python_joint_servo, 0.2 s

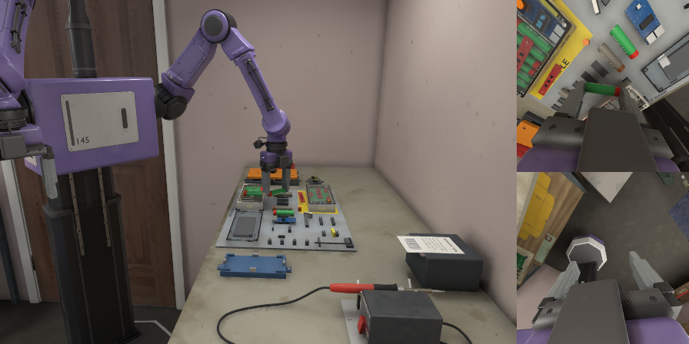R joints 169 -16 -13 121 40 -63 -8, 415 -280 229, 0 0 -100, 0 -100 0, 94. L joints 149 15 -25 119 10 -31 -39, 390 426 73, 0 0 -100, -27 -96 0, 64. Torso joints 749. Base. Camera 1125 -410 439, -67 69 -27, 72 70 -1
right.servo_j([2.952, -0.286, -0.233, 2.120, 0.694, -1.095, -0.134])
right.gripper.move(0.094)
left.servo_j([2.593, 0.265, -0.439, 2.071, 0.176, -0.537, -0.680])
left.gripper.move(0.064)
torso.move(0.749)
base.move(0.000, 0.000, 0.000)

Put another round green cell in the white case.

left.servo_j([2.593, 0.189, -0.487, 2.134, 0.369, -0.522, -0.384])
left.gripper.move(0.058)
